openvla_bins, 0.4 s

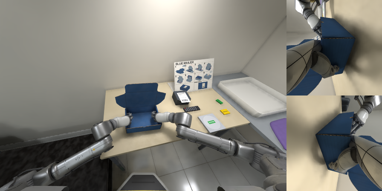R 102 154 744, -16 -7 99, -98 10 -15, 5, tips 16 36 134, 25 58 135, 7 58 136, -12 58 130. L -126 166 704, -8 -9 99, -99 11 -7, 4, tips 17 -41 132, 23 -60 133, 7 -61 133, -12 -62 131. Base. Head 0 45. Camera 666, 0 -71 -71

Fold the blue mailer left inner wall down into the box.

128 128 128 128 128 128 0 128 128 128 128 128 128 128 128 128 128 128 128 128 130 130 128 128 128 0 125 137 134 130 122 131 128 125 130 128 127 129 128 128 128 128 128
